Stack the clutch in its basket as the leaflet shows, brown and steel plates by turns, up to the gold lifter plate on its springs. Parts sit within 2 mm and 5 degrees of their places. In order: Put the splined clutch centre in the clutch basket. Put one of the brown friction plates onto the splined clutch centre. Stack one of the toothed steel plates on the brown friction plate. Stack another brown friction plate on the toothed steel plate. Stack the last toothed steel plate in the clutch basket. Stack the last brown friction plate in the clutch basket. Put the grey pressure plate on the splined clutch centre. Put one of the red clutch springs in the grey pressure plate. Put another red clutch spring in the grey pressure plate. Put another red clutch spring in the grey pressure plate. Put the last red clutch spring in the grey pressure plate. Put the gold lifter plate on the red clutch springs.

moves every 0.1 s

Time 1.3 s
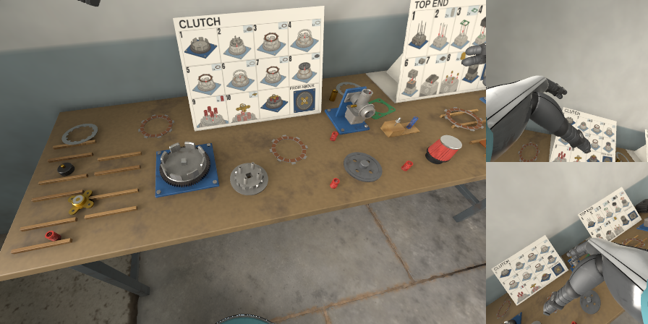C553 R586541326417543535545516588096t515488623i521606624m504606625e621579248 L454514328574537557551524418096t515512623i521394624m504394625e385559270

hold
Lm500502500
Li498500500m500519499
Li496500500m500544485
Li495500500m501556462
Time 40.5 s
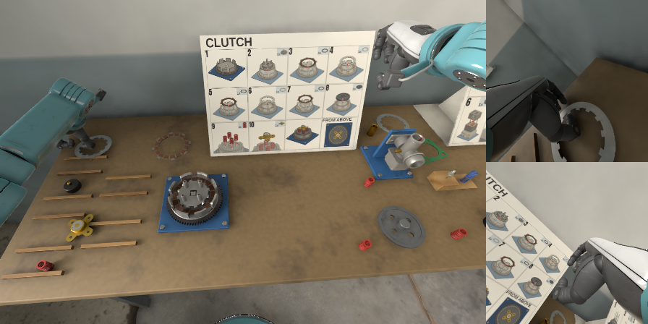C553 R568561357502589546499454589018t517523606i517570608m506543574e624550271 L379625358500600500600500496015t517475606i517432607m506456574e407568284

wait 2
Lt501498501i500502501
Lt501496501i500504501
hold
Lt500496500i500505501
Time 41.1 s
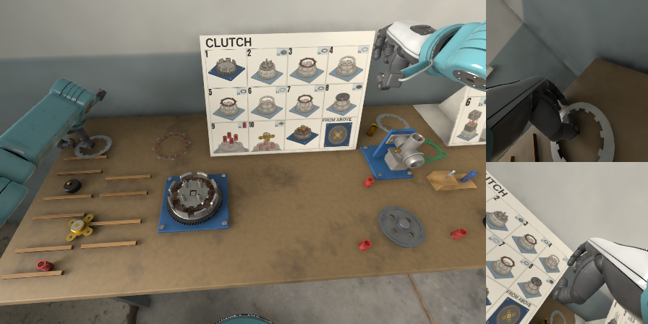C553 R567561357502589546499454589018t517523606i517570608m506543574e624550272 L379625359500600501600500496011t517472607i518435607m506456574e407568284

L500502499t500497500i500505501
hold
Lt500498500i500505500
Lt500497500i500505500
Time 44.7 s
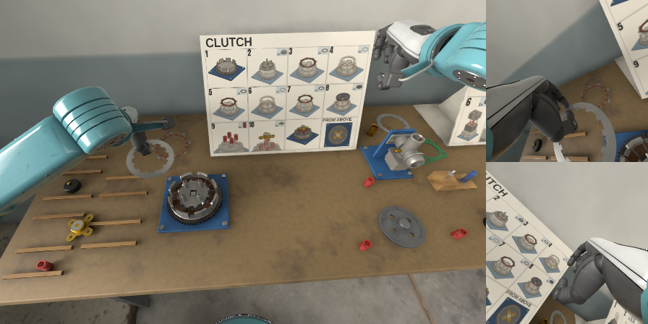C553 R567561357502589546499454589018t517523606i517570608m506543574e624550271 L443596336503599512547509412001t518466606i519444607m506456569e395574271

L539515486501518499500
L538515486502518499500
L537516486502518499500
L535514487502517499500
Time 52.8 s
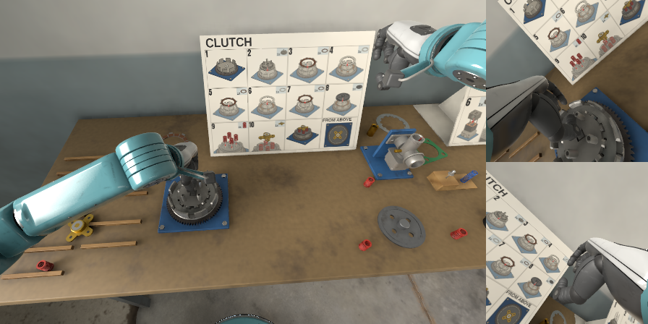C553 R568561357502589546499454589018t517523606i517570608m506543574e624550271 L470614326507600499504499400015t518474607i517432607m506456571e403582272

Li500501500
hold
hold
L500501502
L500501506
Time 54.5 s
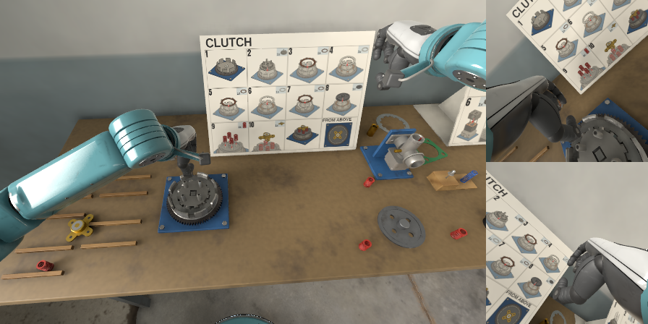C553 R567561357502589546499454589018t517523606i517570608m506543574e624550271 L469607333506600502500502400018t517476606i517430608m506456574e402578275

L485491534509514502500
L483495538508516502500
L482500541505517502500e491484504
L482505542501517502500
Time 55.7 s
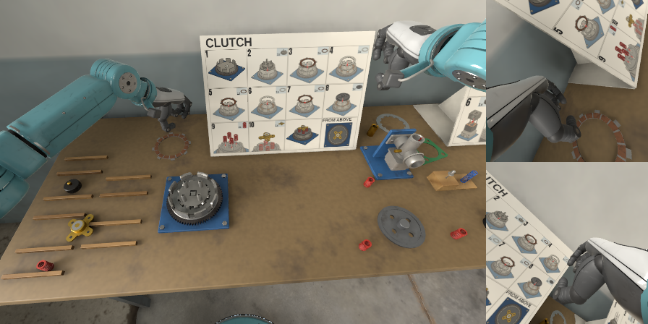C553 R567561357502589546499454589018t517523606i517570608m506543574e624550271 L453612371500600500448500414018t517476606i517430608m506456574e409564287

hold
hold
hold
hold
L500510499501500501500
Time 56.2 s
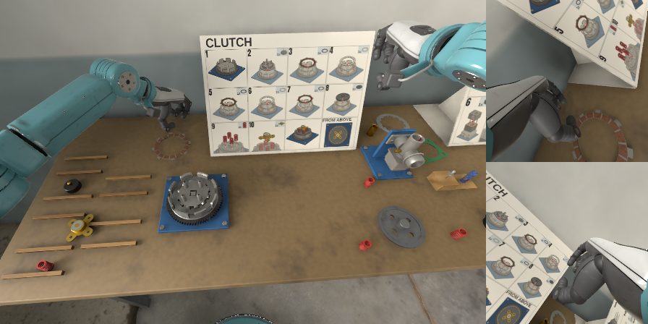C553 R567561357502589546499454589018t517523606i517570608m506543574e624550271 L453612372500600499448500415018t517476606i517430608m506456574e409564287

L500519499
L500523499
L500522500500499500500
L500519500
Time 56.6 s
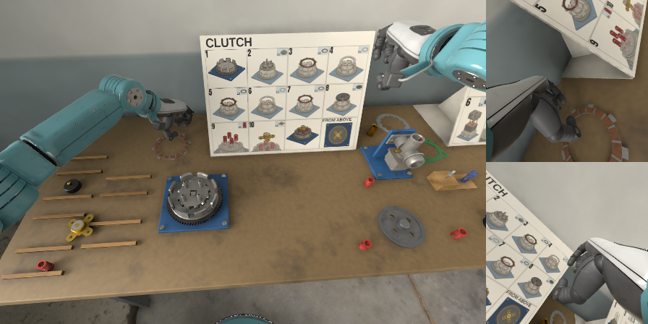C553 R568561357502589546499454589018t517523606i517570608m506543574e624550271 L453620371500600500448500414018t517476606i517430608m506456574e410568286

L499515500
L500512500
L500509500
L500505500
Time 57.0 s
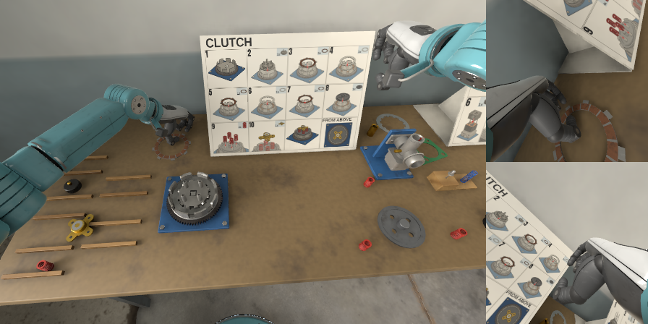C553 R568561357502589546499454589018t517523606i517570608m506543574e624550271 L452625371500600500449500414018t517476606i517430607m506456574e412570286

hold
hold
Lt501495500i501504501
hold
hold
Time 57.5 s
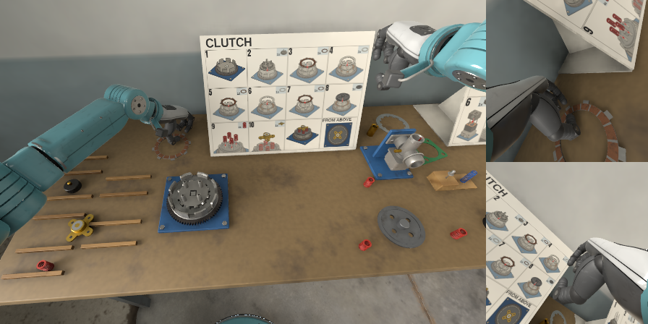C553 R567561357502589546499454589018t517523606i517570608m506543574e624550271 L452625372500600501449500414013t517473606i518433607m506456574e412570285

Li500504500
Lt500499500i500504500
Lt500498500i500504500
Lt500497501i500504501
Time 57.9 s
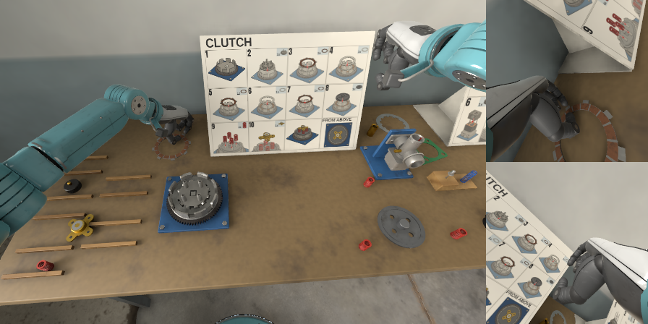C553 R567561357502589546499454589018t517523606i517570608m506543574e624550271 L452626371500600500449500414008t518471606i518438607m507456574e412570286

Li500504501
Lt500497500i500504501
L500503499t500496500i500505501
Lt500499500i500502500
Lt501497498i501503498m500500499
L499503499t501493496i502507496m500500497
Lt501490494i502510494
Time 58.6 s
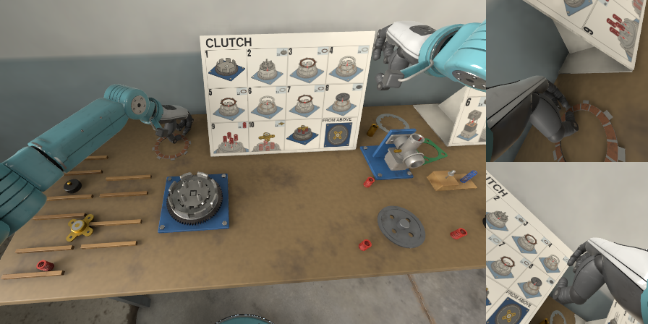C553 R567561357502589546499454589018t517523606i517570608m506543574e624550271 L452625371500600501449500414005t518468607i519440608m507456573e412570285

Lt501490495m500500497
Lt501489494i502512494m500500497
Lm500500497
Lm500500497
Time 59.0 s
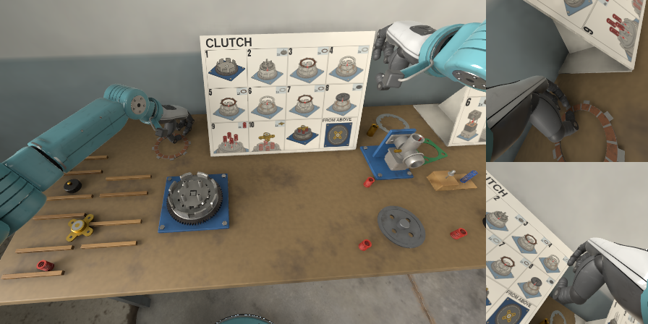C553 R568561357502589546499454589018t517523606i517570608m506543574e624550271 L452625371500600501449500414004t518468607i520441608m507456569e412570285

hold
L500498500m500500497
L500494499
L500488499
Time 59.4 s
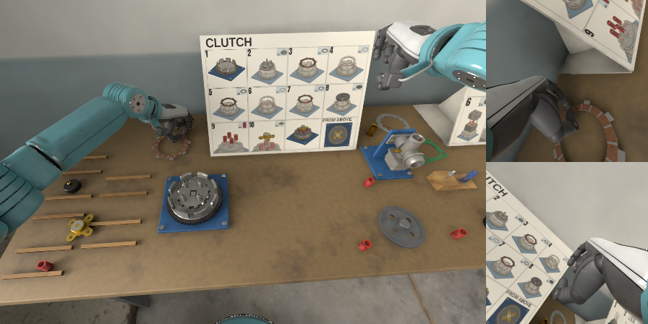C553 R567561357502589546499454589018t517523606i517570608m506543574e624550271 L452624371500600500449500414004t519468607i520441608m507456565e411570285

L500481499t500489494i500511494m500499497
L502473494500498500500
L506467484499493500500
L510466474499489500500
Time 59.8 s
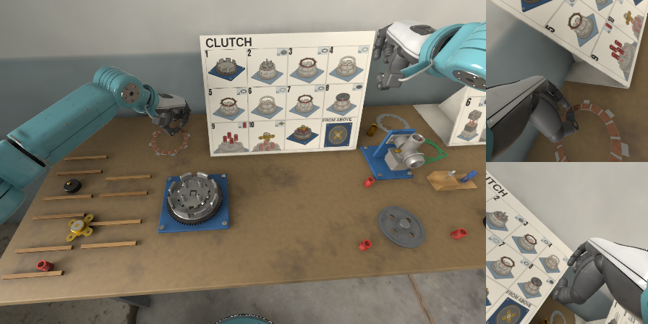C553 R567561357502589546499454589018t517523606i517570608m506543574e624550271 L454612367500600500455500411005t518468608i518441608m507455563e407567284

L512467468499487501500
L514470463499486501500
L515475460499485500500
L516484458498483500500
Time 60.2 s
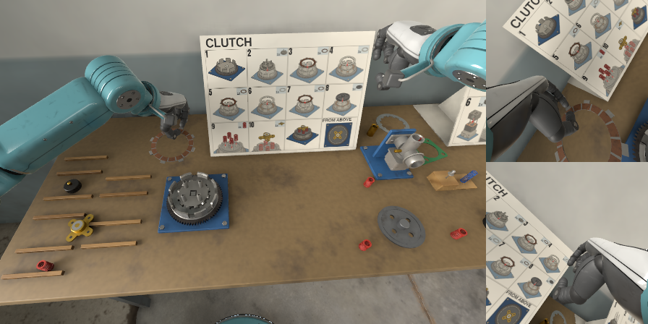C553 R568561357502589546499454589018t517523606i517570608m506543574e624550271 L460600351499600500474499403005t518468608i518441608m507455563e400566281

L517496456498482500500
L517507456498483501500e504510497
L516515457498483501500e507514497
L513516464499486500500
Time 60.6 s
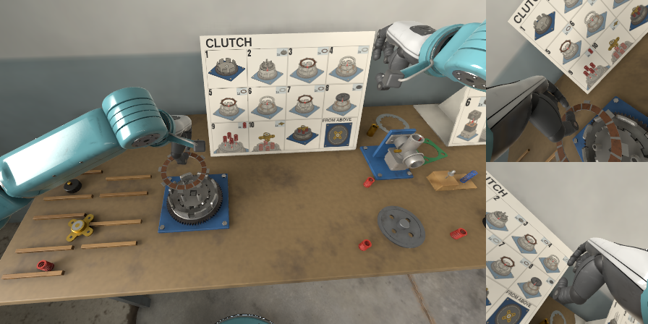C553 R568561357502589546499454589018t517523606i517570608m506543574e624550271 L466602335499600498496498400005t518468608i518441608m507455563e401570279

L510514474499490500500
L506509485499494500500
L504504492499497500500
L502502496
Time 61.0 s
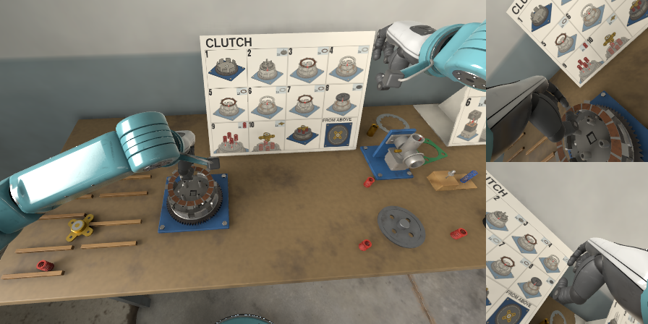C553 R568561357502589546499454589018t517523606i517570608m506543574e624550271 L469606327500600498507498400005t518468608i518441608m507455563e404574278

L501501498499499501500
L500501500
hold
hold
hold
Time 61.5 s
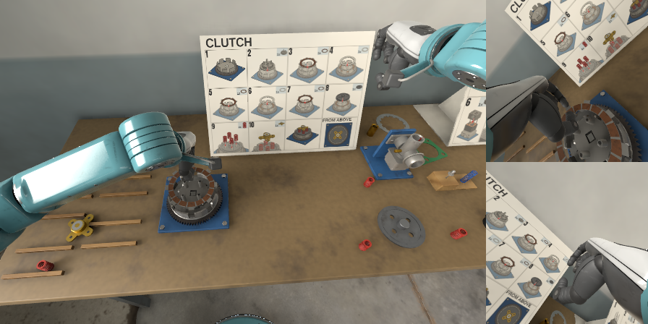C553 R567561357502589546499454589018t517523606i517570608m506543574e624550271 L469607327499600497508497400005t518468608i518441608m507455563e405575278

L500501500500501499500
L500503500499502498500
L499505500498502497500
L499506501498502497500
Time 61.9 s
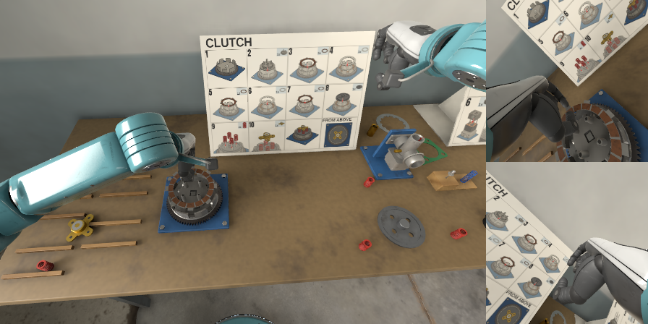C553 R567561357502589546499454589018t517523606i517570608m506543574e624550271 L469608327502600495506495400005t518468608i518441608m507455563e403575277

L500506501499502497500
L500506501499502497500
L500506501498501497500
L500506501498501498500
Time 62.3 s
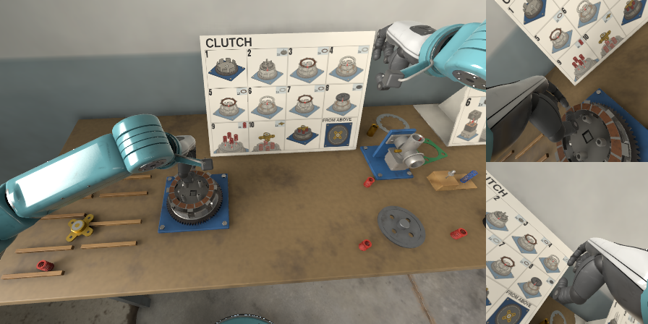C553 R568561357502589546499454589018t517523606i517570608m506543574e624550271 L469611327506600493503492400005t518468608i518441608m507455563e402576276

L500506500
L500506500
L500506500
L500505500500500499500
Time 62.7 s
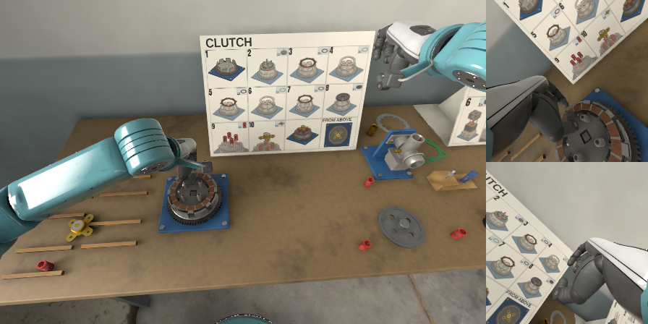C553 R568561357502589546499454589018t517523606i517570608m506543574e624550271 L469613327506600492502492400005t518468608i518441608m507455563e402577275

L500505500
L500506500t499492495i501507497
L500505500t499494496i501505498
hold
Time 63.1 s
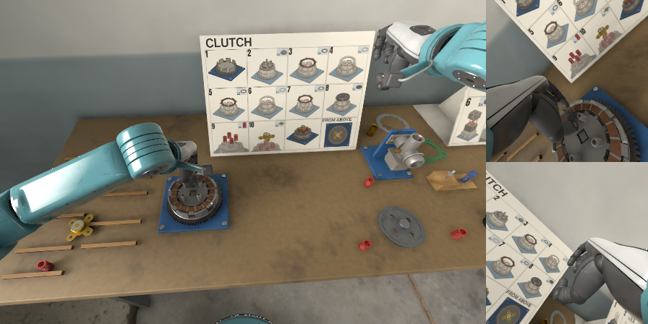C553 R568561357502589546499454589018t517523606i517570608m506543574e624550271 L469615327507599492502492400005t518468608i518441608m507455563e402578274

hold
Lt499495497i501504498
Lt499498499i500502499
Lt500501500i500499500
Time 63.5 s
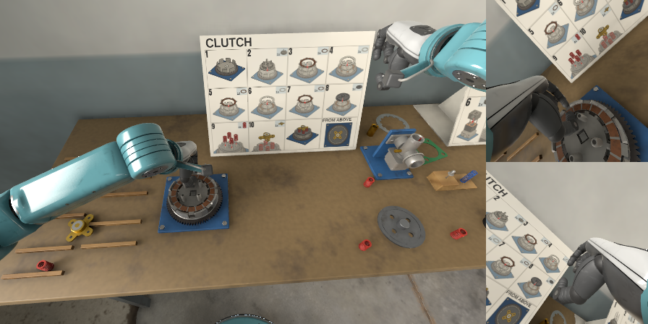C553 R567561357502589546499454589018t517523606i517570608m506543574e624550271 L469615327507599492503492400005t518468608i518441608m507455563e402578274

Lt500502500
Lt500503500i500497500
Lt500503500i500497500
Lt500506501i499493500m500500502
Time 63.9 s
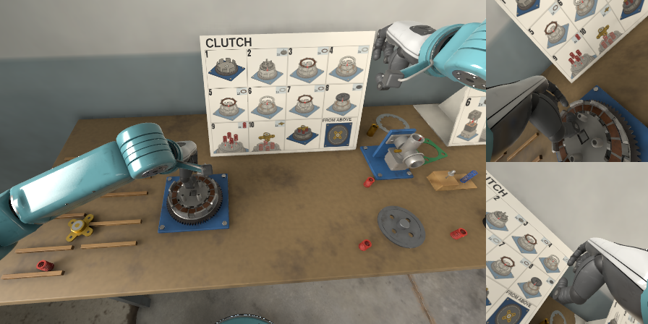C553 R567561357502589546499454589018t517523606i517570608m506543574e624550271 L469615327507599492503492400010t518471607i518438608m507455563e402578274

L500501500t499505500m500501506
Lt499503499
Lm500500506
Lt499501499m500500506
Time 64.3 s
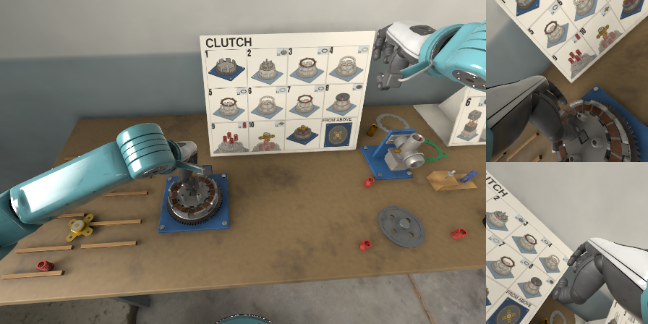C553 R567561357502589546499454589018t517523606i517570608m506543574e624550271 L469615327507599492502492400015t518475606i517433608m507456570e402578274

hold
Lt499499500
Lt500498500m500500502
hold
L500498500t500501500i500499499
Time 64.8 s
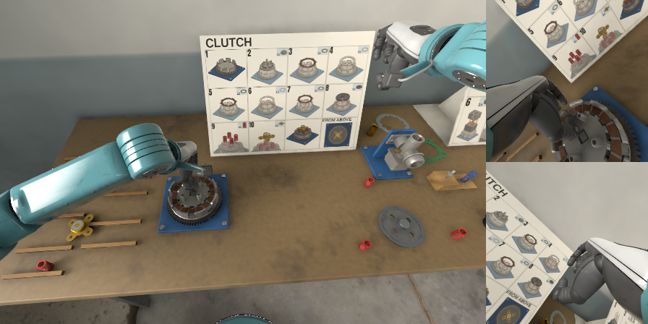C553 R568561357502589546499454589018t517523606i517570608m506543574e624550271 L469615327507599492502492400014t517474606i517433608m507456574e402578274

L500489500t500501500
L500479501501500501500i500499500
L500471504503500501500e500486510
L500466509505500500500
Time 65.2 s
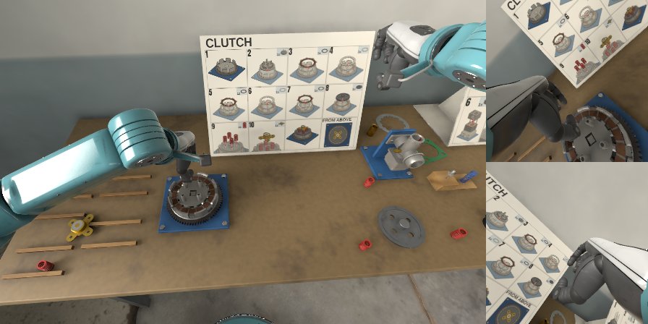C553 R568561357502589546499454589018t517523606i517570608m506543574e624550271 L469608328506600494502494400016t517475606i517432608m507456575e402575276

L500460516508500499500
L501455521510501499500
L501452524512501499500
L500453525513500499500
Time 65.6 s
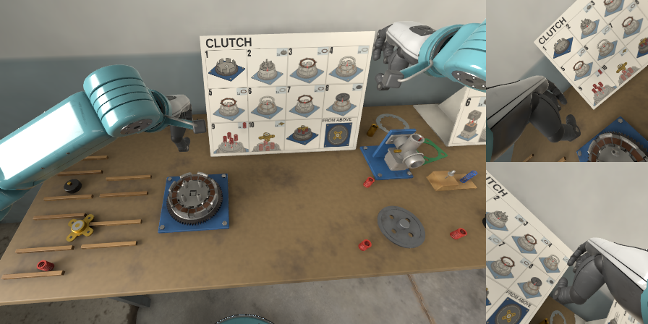C553 R568561357502589546499454589018t517523606i517570608m506543574e624550271 L469587338508599511502510401016t517475606i517432608m507456575e402568281

L500458529515500499500e501483510
L500466532517500499500
L500476535518500499500
L500485534518501499500
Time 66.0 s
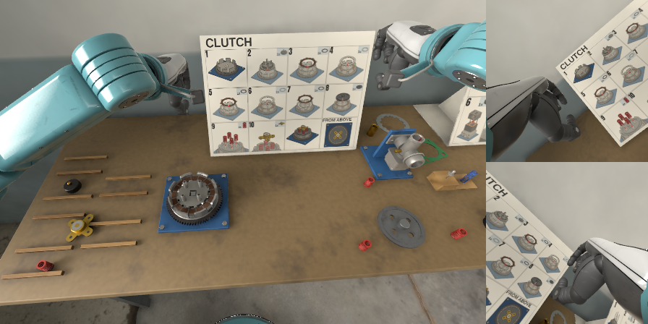C553 R567561357502589546499454589018t517523606i517570608m506543574e624550271 L469574351509595531502531405016t517475606i517432608m507456575e403563284

L500492529515501499500
L500496521512500500500
L500498512507500500500
hold
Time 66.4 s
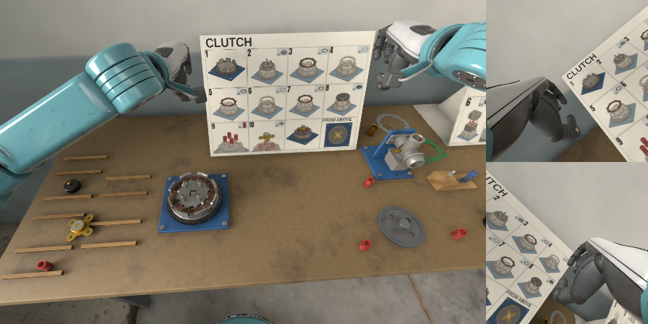C553 R567561357502589546499454589018t517523606i517570608m506543574e624550271 L470571361509588546501546411016t517475606i517432608m507456575e404564284

hold
hold
hold
B500496500
B500490500
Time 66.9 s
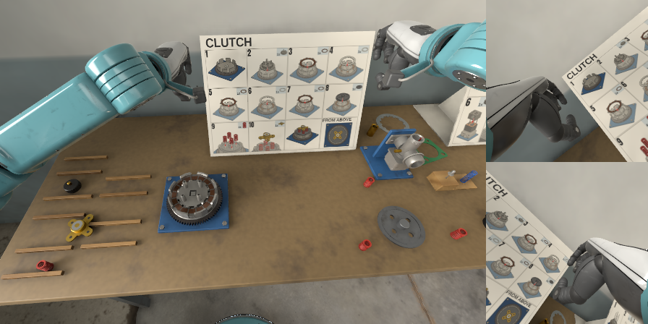C553 R568561357502589546499454589018t517523606i517570608m506543574e624550271 L470571361509588547502547412016t517475606i517432608m507456575e404565284

B500482500
B500475500
B499468500
B499462499
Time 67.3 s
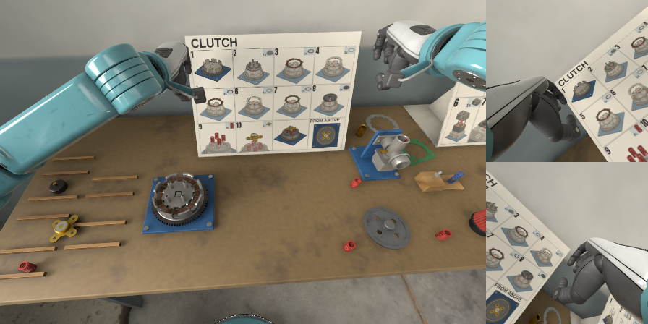C553 R568561357502589546499454589018t517523606i517570608m506543574e624550271 L469571361509588547501547412016t517475606i517432608m507456575e404565284

B500456499
B500451499
B499445500
B499441500
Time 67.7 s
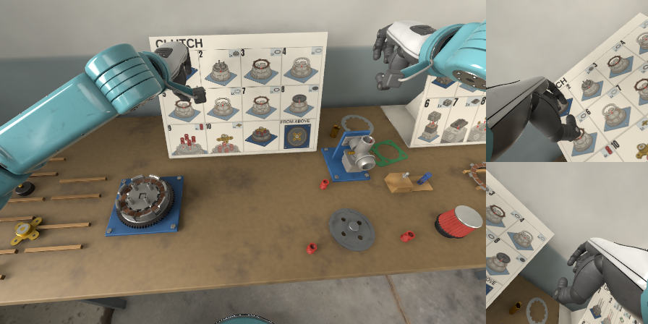C553 R568561357502589545499455589018t517523606i517570608m506543574e624550271 L469571361509588546502547412016t517475606i517432608m507456575e404565284

B499437500
B499434499
B499432499
B500430499
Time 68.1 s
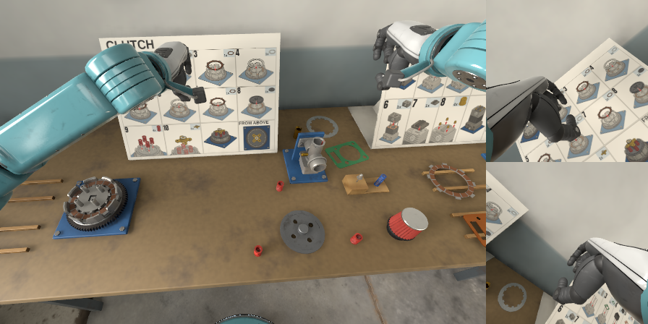C553 R568561357502589546499454589018t517523606i517570608m506543574e624550271 L469571361509588547501547412016t517475606i517432608m507456575e404565284

B500429499
B499428499
B499429500
B499430500
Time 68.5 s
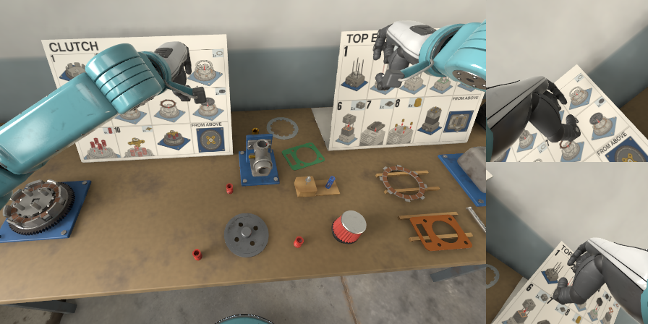C553 R567561357502589546499454589018t517523606i517570608m506543574e624550271 L469571361509588547501547412016t517475606i517432608m507456575e403565284

B499432499
B499435499
B499439499
B499443500
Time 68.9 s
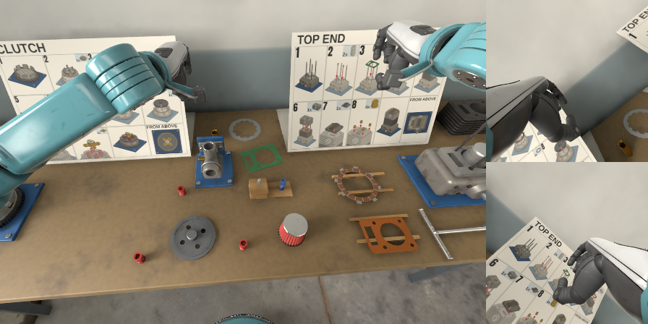C553 R567561357502589546499454589018t517523606i517570608m506543574e627550272 L469571361509588547501547412016t517475606i517432608m507456575e407565284

B500447500
B500452499
B500458499
B499464500
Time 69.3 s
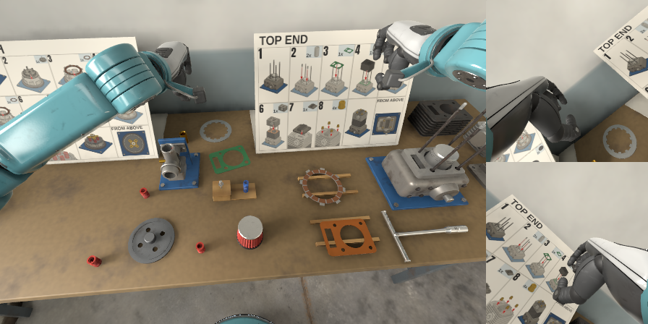C553 R567561357502589546499454589018t517523606i517570608m506543574e624550271 L469571361509588546501547412016t517475606i517432608m507456575e403565284

B499471500
B500478500
B500485500
B500492500
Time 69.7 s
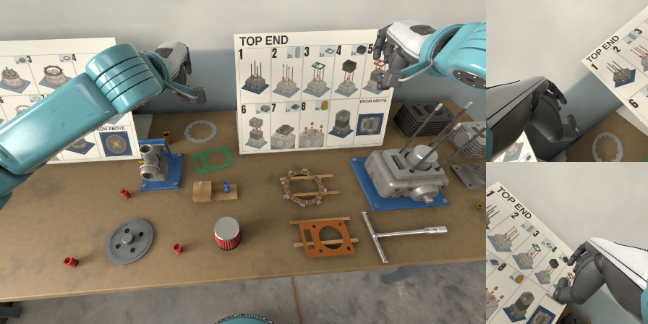C553 R567561357502589546499454589018t517523606i517570608m506543574e624550271 L469571361509588547501547412016t517475606i517432608m507456575e403565284

hold
hold
hold
hold
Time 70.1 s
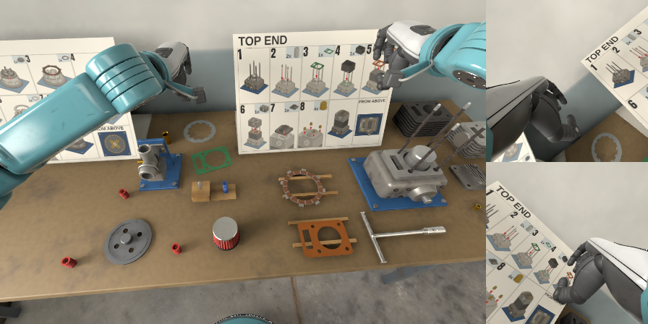C553 R568561357502589546499454589018t517523606i517570608m506543574e624550271 L469571361509588547502547412016t517475606i517432608m507456575e404565284

hold
L498503510495500501500
L496507522490499502500
L496512531486499503500
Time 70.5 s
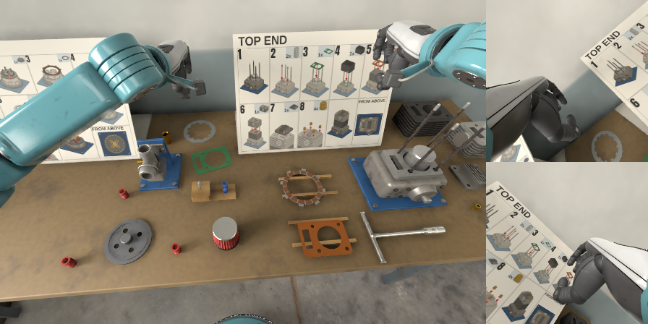C553 R568561357502589546499454589018t517523606i517570608m506543574e624550271 L468573365508591540501540408016t517475606i517432608m507456575e406563286

L496518533483499503500
L495529532484498503500
L495541529486498502500
L496549525488499502500
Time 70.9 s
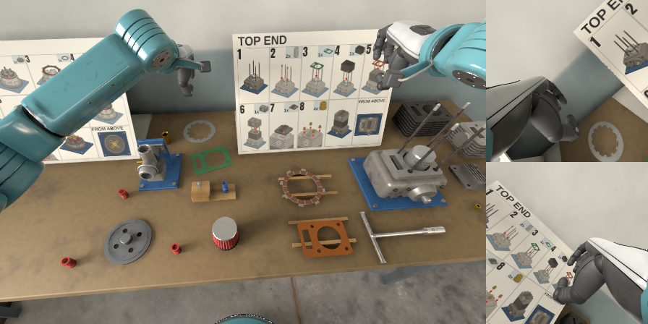C553 R568561357502589546499454589018t517523606i517570608m506543574e624550271 L467583376504598521502520402016t517475606i517432608m507456575e417559292

L497550522490499502500
L497549519491499502500
L497545517492499502500
L498533513495500501500
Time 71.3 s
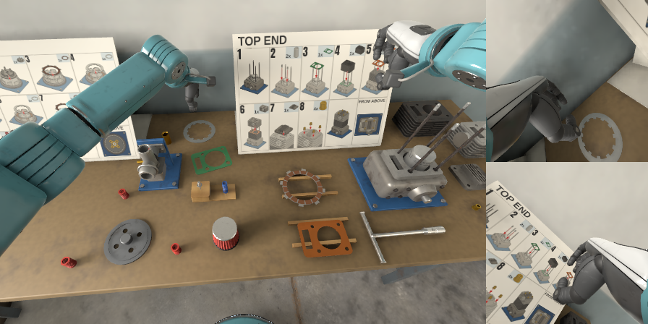C553 R568561357502589546499454589018t517523606i517570608m506543574e624550271 L465605385501600503503503400016t517475606i517432608m507456575e430560295

L499520508497500501500
L500510505
L499507504
L498505503499500500500i499496500
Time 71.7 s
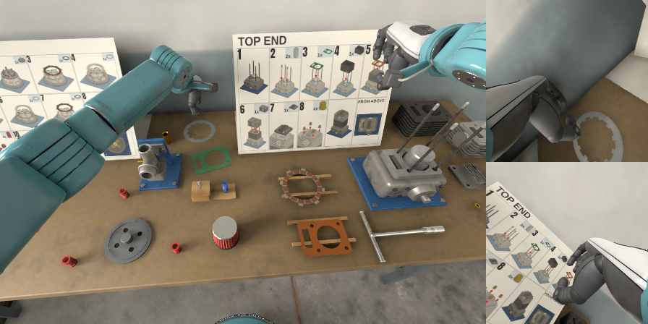C553 R567561357502589546499454589018t517523606i517570608m506543574e624550272 L465611388500600502503502400014t517475606i518435607m507456575e435560296

L498504503
Li499494500
Li499493500
hold
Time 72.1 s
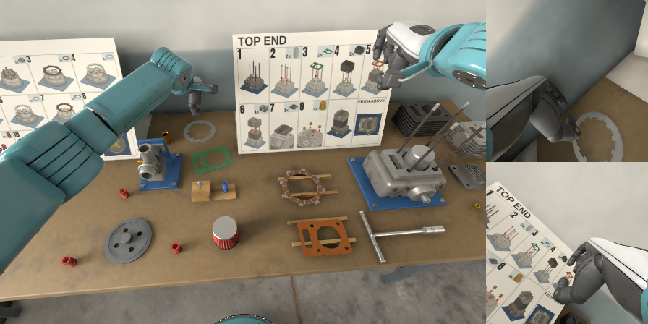C553 R567561357502589546499454589018t517523606i517570608m506543574e624550272 L465611388501600503503503400014t517475606i518435607m507456575e435560296

Li499492501
Li499491501
hold
L498504503i498490501
L497511504495500501500
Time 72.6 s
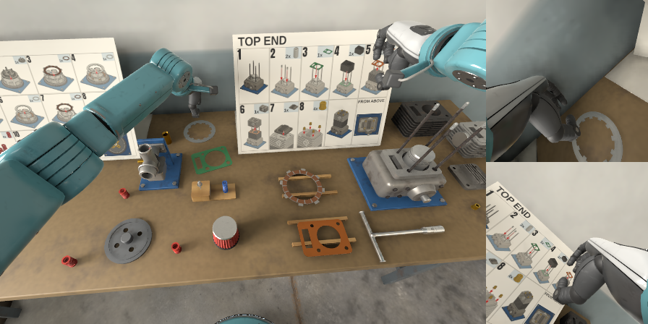C553 R568561357502589546499454589018t517523606i517570608m506543574e624550272 L465611388501600503503503400015t517475606i517434607m507456575e434561296

L496521504494500501500i498490501
L495528504494499501500i499490501
L494530504494499501500i498489500
L494526504
